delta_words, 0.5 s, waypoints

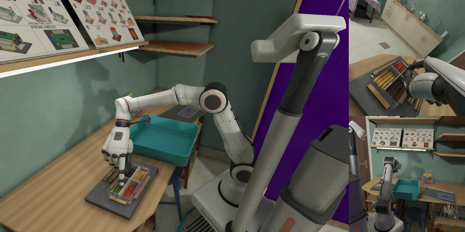R -205 598 545, 1 100 -9, -7 -9 -99, 0, tips 46 111 134, 41 159 171, 8 57 91, -14 54 83, -31 53 77. Base. Camera 652, 2 49 87, 100 -4 0

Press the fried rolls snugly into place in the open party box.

R down 15 tipaway 1 ccw 1t500500500i500498501m500500500r500500500l500500500 B500500500
